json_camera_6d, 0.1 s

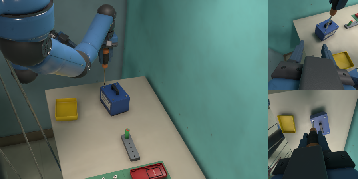R -131 -137 1456, -9 77 63, 92 -18 35, 30. L -279 -169 1548, 77 55 31, -20 68 -71, 55. Base. Camera 1076, 9 -77 -63
{"right": {"position": [-0.131, -0.137, 1.456], "rotation": [-0.381, -0.609, 0.696, 0.921, -0.180, 0.346], "gripper": 0.030}, "left": {"position": [-0.279, -0.169, 1.548], "rotation": [0.603, -0.483, -0.635, -0.199, 0.680, -0.706], "gripper": 0.055}, "base": [0.000, 0.000, 0.000]}

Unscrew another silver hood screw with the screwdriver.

{"right": {"position": [-0.131, -0.138, 1.456], "rotation": [0.113, -0.619, 0.777, 0.990, 0.137, -0.035], "gripper": 0.000}, "left": {"position": [-0.279, -0.170, 1.548], "rotation": [0.603, -0.483, -0.635, -0.199, 0.680, -0.706], "gripper": 0.055}, "base": [0.000, 0.000, 0.000]}
